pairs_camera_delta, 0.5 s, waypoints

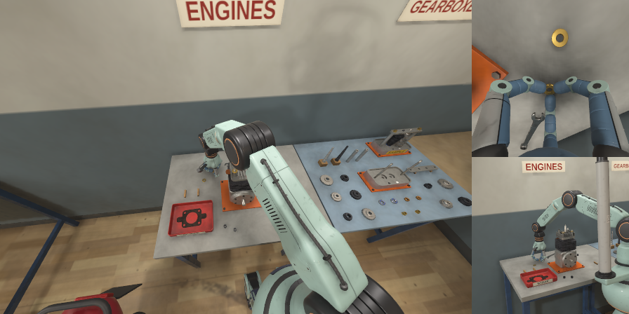R -121 83 890, -1 65 76, -41 -70 59, 15, tips 0 -16 132, 13 7 132, -13 8 132. Base. Head -8 50. Camera 744, 0 -64 -77

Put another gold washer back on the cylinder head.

position x=+10 y=-64 z=-77 rotation rx=+0.2 ry=-0.4 rz=+0.0 grip=-15 thumb thumb_x=+0 thumb_y=+6 thumb_z=-4 index index_x=-10 index_y=-6 index_z=-7 middle middle_x=+9 middle_y=-5 middle_z=-7
